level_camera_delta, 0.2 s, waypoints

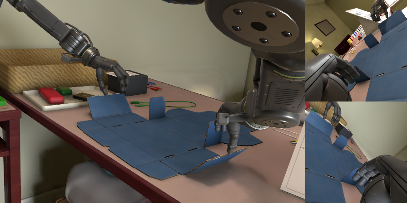R 176 244 644, -5 92 39, -13 -39 91, 51, tips 7 5 104, 18 69 106, 3 69 105, -10 69 102, -23 71 92. L -95 246 971, 37 92 -13, -87 39 30, 51, tips 8 -5 104, 18 -69 105, 3 -69 105, -10 -69 102, -23 -71 92. Base. Camera 1124, 3 27 96, 100 -10 0

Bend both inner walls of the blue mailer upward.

R489502517473501497485t515512500i500500500m500500500r500500500 L516501488509499525486t513484500m500501501r500500500 B500500500
